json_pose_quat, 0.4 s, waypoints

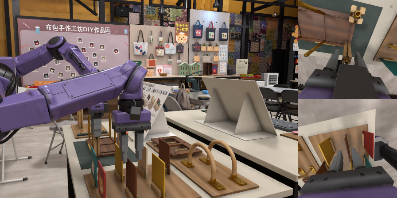R 398 -494 122, 0 0 -100, -99 11 0, 30. L 400 -137 99, 0 0 -100, -11 -99 0, 50. Base. Camera 143 -1082 363, 46 88 -14, 89 -46 0
{"right": {"position": [0.398, -0.494, 0.122], "rotation": [0.001, 0.667, -0.745, 0.001], "gripper": 0.030}, "left": {"position": [0.400, -0.137, 0.099], "rotation": [0.000, -0.999, 0.054, -0.002], "gripper": 0.050}, "base": [0.000, 0.000, 0.000]}

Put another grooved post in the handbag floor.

{"right": {"position": [0.397, -0.493, 0.122]}, "left": {"position": [0.406, -0.114, 0.154], "rotation": [0.001, -0.999, 0.055, -0.002]}}
